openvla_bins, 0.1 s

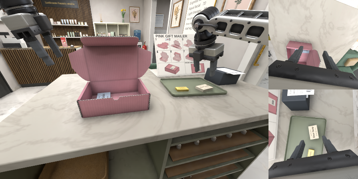R 321 -84 466, 38 73 57, 41 41 -81, 60. L -277 -111 352, 17 76 62, -20 -59 78, 68. Base. Head -12 27. Camera 1120, 0 -89 -45

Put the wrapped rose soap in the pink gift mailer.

130 138 134 128 130 129 139 128 128 128 128 128 128 157 128 128 128 128 128
